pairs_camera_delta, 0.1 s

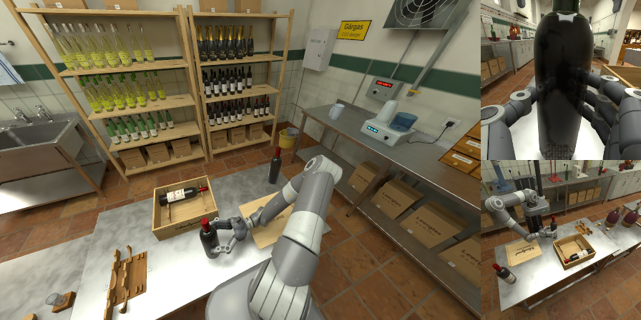R -132 376 749, -91 30 -29, -41 -59 70, 69, tips 0 -48 176, 30 45 178, 0 45 178, -30 45 178. Base. Camera 891, 0 -77 -64

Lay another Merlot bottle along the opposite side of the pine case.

position x=-3 y=-26 z=-19 rotation rx=-2.0 ry=+1.3 rz=-0.8 grip=-15 thumb thumb_x=+0 thumb_y=+31 thumb_z=-7 index index_x=+0 index_y=-15 index_z=-3 middle middle_x=+0 middle_y=-16 middle_z=-3 ring ring_x=+0 ring_y=-16 ring_z=-3 | base forward=+0 left=+0 turn_left=+0.0
